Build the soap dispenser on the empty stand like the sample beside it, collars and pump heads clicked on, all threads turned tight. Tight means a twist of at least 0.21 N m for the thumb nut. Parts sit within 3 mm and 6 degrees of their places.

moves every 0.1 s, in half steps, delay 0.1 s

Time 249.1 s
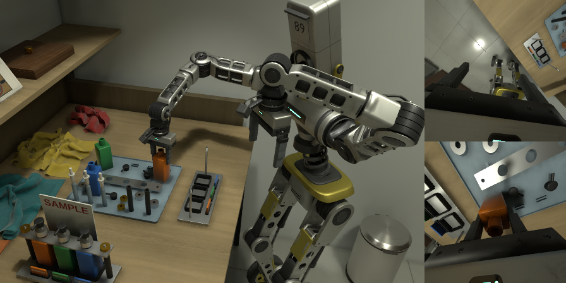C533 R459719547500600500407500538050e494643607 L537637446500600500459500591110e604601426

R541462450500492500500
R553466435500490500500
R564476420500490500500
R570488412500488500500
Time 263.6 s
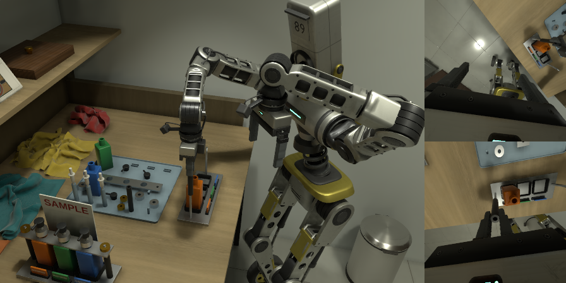C533 R489692493500600500513500599017e496626564 L537637446500600500459500591110e604601426

R500578500
R500592500
R500590500
R500574500
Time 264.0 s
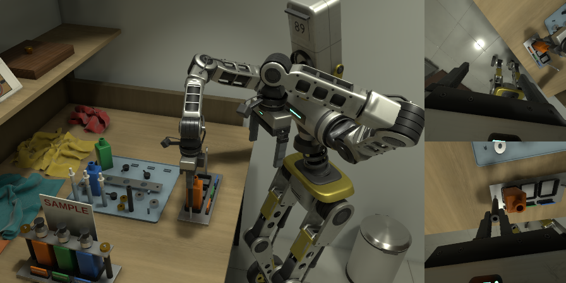C533 R489709493500600500513500599017e494635562 L537637446500600500459500591110e604601426

R499548501
R499524501
hold
R497502500
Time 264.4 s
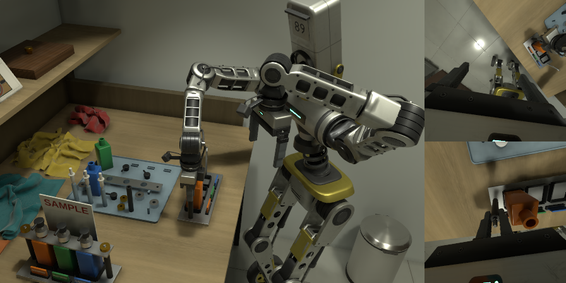C533 R489718493500600500513500599017e494638561 L537637446500600500459500591110e604601426

hold
hold
R500500500
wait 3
R500500500500500500511
hold
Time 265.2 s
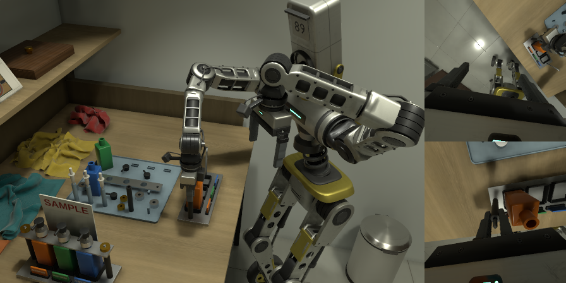C533 R489718493500600500513500599028e494638561 L537637446500600500459500591110e604601426

hold
R500500500
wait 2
R500488500
R497474500500498500500
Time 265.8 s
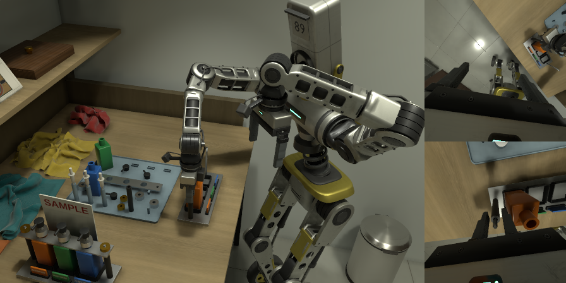C533 R489718493500600500513500599028e494638561 L537637446500600500459500591110e604601426

R486460503501494501500
R472454506501488504500
R448456507499478507500
R424466512499468510500
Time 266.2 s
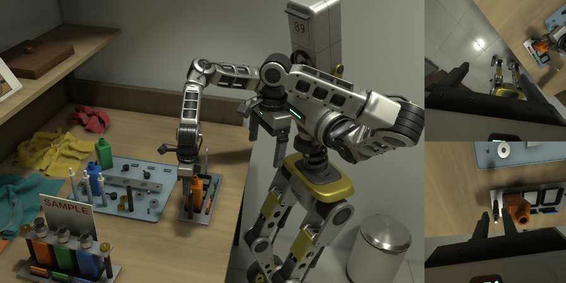C533 R480707494496600499500501600028e494634563 L537637446500600500459500591110e604601426

R401486518500458514500
R384502521499452516500
R376510521496448516500
R377512519494448517503
